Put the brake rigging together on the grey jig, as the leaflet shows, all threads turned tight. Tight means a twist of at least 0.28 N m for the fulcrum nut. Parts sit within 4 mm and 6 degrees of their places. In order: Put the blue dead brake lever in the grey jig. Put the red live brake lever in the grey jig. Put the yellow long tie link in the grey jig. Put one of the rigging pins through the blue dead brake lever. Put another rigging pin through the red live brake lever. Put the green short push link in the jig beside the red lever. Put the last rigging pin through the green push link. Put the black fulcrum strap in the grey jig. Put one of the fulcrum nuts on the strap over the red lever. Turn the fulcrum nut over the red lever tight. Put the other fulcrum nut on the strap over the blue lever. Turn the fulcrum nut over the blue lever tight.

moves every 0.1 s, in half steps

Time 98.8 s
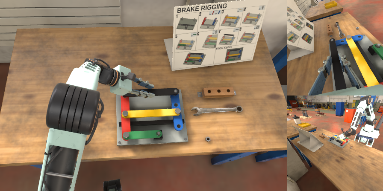C566 R519723351576565505506500400029e473613288

R500518500
R499516498
R501510497
R500502500
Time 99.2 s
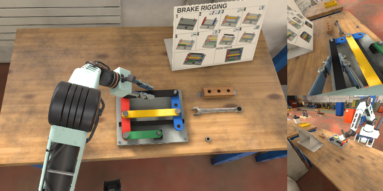C566 R519726351576565505506500400029e473615290

hold
hold
R502502499500500500525
hold
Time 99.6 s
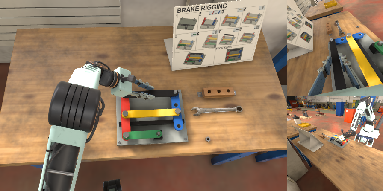C566 R520726350576565505506500400035e473615290

hold
hold
hold
hold
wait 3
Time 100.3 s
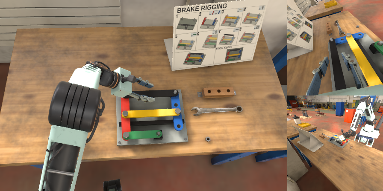C566 R519727350576565505506500400054e473615290

R489470498500500500497
R474446493500500500485
R441450485499500503500e481464473
R413472478499500504500e476472481
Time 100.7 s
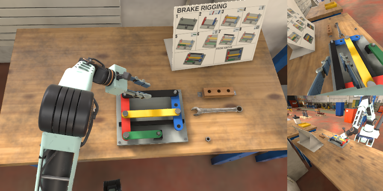C566 R513718349576565505506500400039e470610286

R399484475499500504500e465478487
R396488472e461484493
R398500471499502503500e464494500
R397512474499502504500
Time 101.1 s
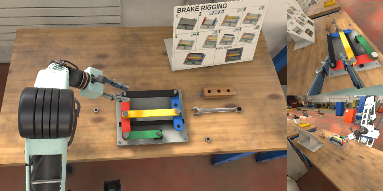C566 R490716343574567505507501400039e462606284

R399524475498502505500
R403532474498502505500
R404536476
R408538476499500504500
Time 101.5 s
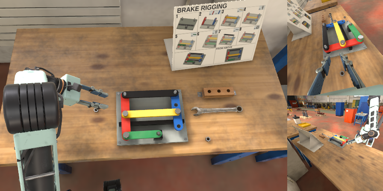C566 R469722337572569504506500400039e453608288

R429538481e475526526
R455536487
R479524495
hold
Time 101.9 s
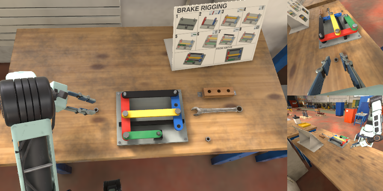C566 R458729335571570505506500400039e449613292

hold
hold
R511518502501506502495
R518536504500508500492
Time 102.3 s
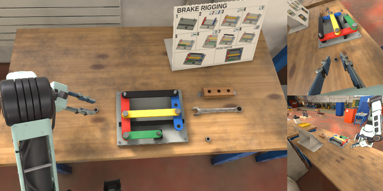C566 R458731335571571504505501400039e449614293

R517542505498506501500
R507534502
R504518501
hold
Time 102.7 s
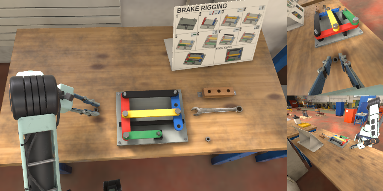C566 R461738335571571501502500400031e449619297

hold
hold
R498500501
R496500499500500500469
hold
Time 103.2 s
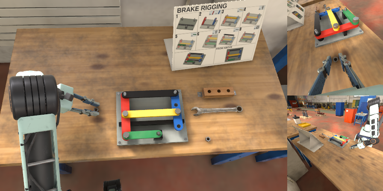C566 R460738335571571501502500400030e449619297

hold
hold
hold
hold
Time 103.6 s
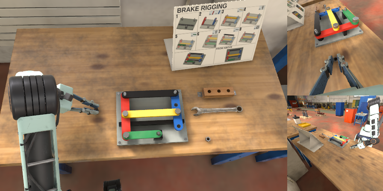C566 R460738335571571501502500400018e449619297

hold
hold
R503474501
R507448502500496500500
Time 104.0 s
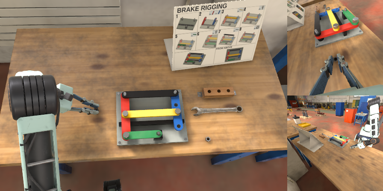C566 R460736335571571501502500400018e449618296

R524440506500484500500
R538448512500474500500
R547456517500470500500
R549462516502468499500e531458450
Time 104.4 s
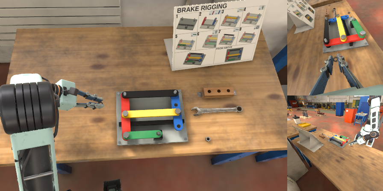C566 R468724338569571513519500402018e454606285

R549468516501468497500
R549468516500468500500
R549470516500468500500
R546476515500470500500
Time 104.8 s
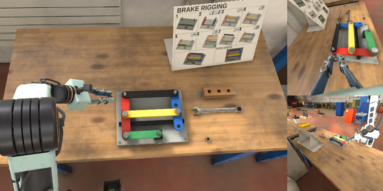C566 R478717341564571530542500409018e459598274

R538490512500474500500
R526502507500482500500
R515504505
R503502501500498500500
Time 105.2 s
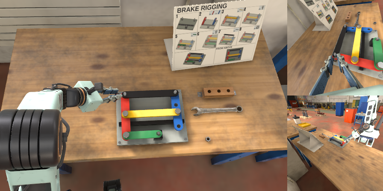C566 R485717343559571538554500416018e462595269

hold
R500500500
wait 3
R501500502
hold
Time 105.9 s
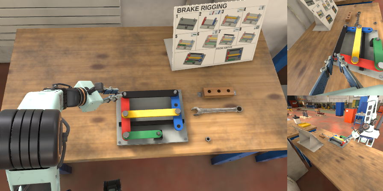C566 R485717343559571538554500416018e462595269

hold
hold
R519508510
R536514523
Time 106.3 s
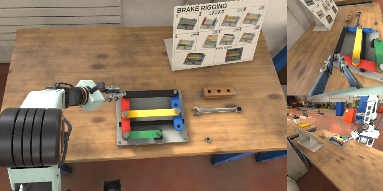C566 R487718345559571538554500416018e463596270

R537518525499500498500
R525514516
R512508509
R505502502
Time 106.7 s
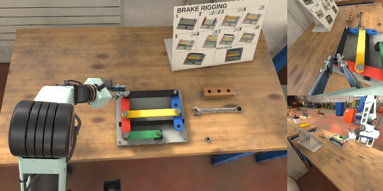C566 R492720348560570538554499416018e465599274

hold
hold
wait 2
R498500501
R497500499
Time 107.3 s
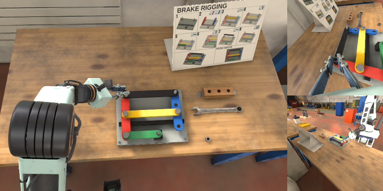C566 R492720348560570538554499416018e465599274

hold
hold
hold
R501506502
R501510502
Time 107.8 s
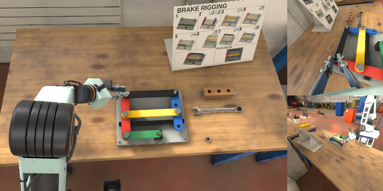C566 R492721348560570538554499416018e465599274

R501512502
R500512500
R500508500
hold
hold
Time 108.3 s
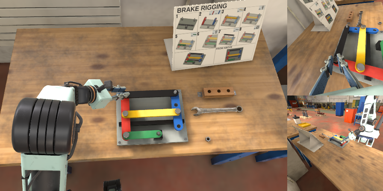C566 R492722348560570538554499416018e466600276

R500506500500500500520
hold
hold
hold
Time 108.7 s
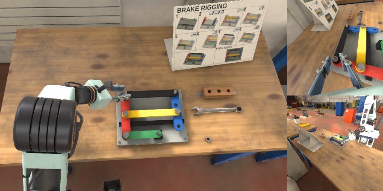C566 R492723348560570538554499416038e466601276

R500498500
hold
R500500500498500505500
R502500499494500513500
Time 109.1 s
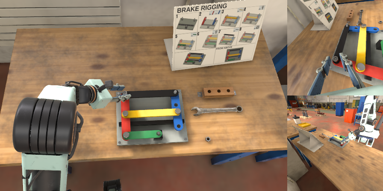C566 R492723348558572537554499416038e466600276

R504500501488500519500e524490478
R503498501484500525500
R503498503481500528500
R503498503481500530500
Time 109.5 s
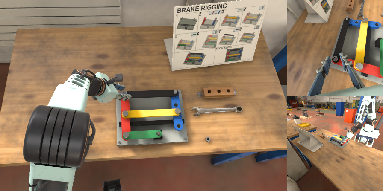C566 R493723348543586527554499416038e472598271

R503498503483500530500
R503498503483500530500
R503498501481500530500
R503500501481498530500
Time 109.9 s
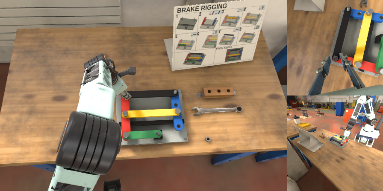C566 R493722349522596514554500416038e483602269

R503500501482498528500
R503500501482500528500
R501500502484500525500
R503500501488500519500
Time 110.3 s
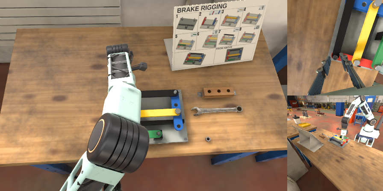C566 R493722349503600502554500416038e495609271

R500500500493500511500
hold
hold
R499504498
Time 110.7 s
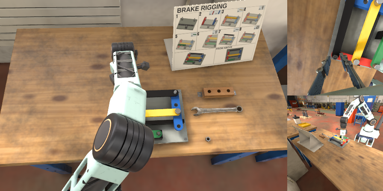C566 R493722349500600500554500416038e497612271

R499508498
R500506500
hold
R500500500500500500462
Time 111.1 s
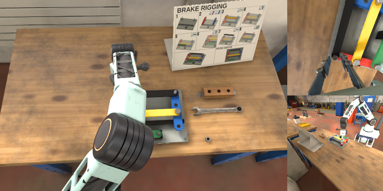C566 R493723349500600500554500416038e497612272

hold
hold
hold
hold
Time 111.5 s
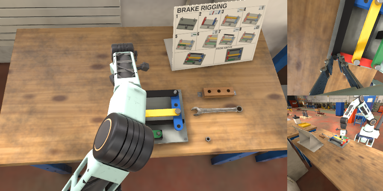C566 R493723349500600500554500416019e498612272

hold
R500500500500506500500
R500500500500540500500
R500500500500576500500
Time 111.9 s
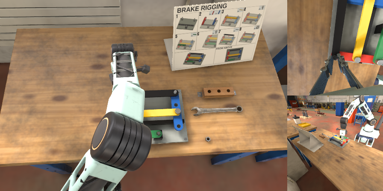C566 R493723349500600500535500406018e496611272

R500500500500598500500
R500500500500604500500
R502500499500608500500e471488508
R502500499498608501500
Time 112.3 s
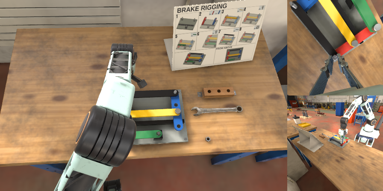C566 R493723349500600501458500409018e490608274

R502500499498610501500
R502500499498610501500
R501500497498610501500
R501500497498608501500
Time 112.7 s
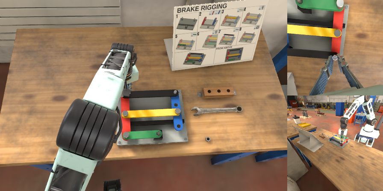C566 R493723349500600501405500469018e482606276

R501500497498608501500e476496509
R501500497498610501500
R499500498499610503500
R499500498500610500500
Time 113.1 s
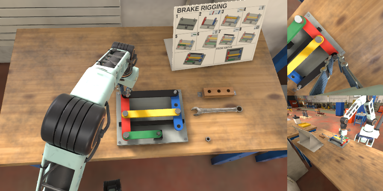C566 R494723349500600500413500550018e476605278

R499500498500610500500
R499500498501608502500
R499500498500606500500
R499500498500608500500
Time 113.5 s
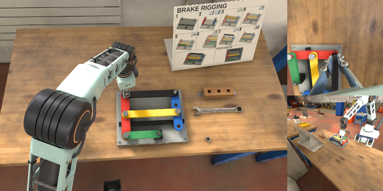C566 R494723349500600500478500598018e469604280

R499500498500610500500e477500508
R497500499500608500500
R498500501501610502500
R498500501500606500500
